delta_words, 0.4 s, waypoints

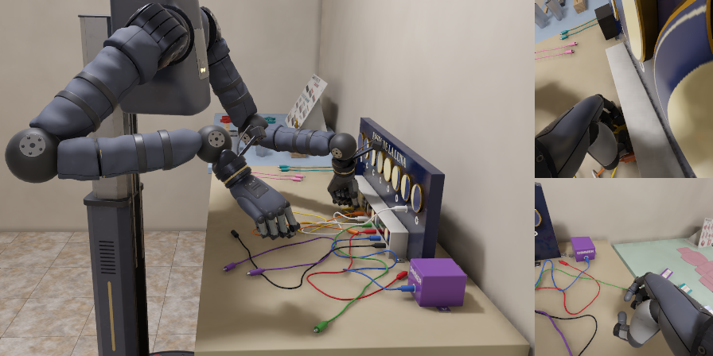R 34 419 977, 24 94 24, 72 0 -70, 10, tips 17 29 107, 18 65 107, 7 43 74, -10 40 66, -21 39 59. L 268 545 1461, 31 92 -22, 18 -29 -94, 0, tips 15 -36 105, 19 -57 109, 7 -45 63, -10 -43 56, -22 -42 51. Base. Camera 558, 1 30 96, 100 -2 0

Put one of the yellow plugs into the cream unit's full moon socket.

R close 1t499500500i500500500m500500500r500500500l500500499 L right 3 up 1 tipaway 0 open 4t500504500i500497500m500500501r500500500l500500500 B500500500
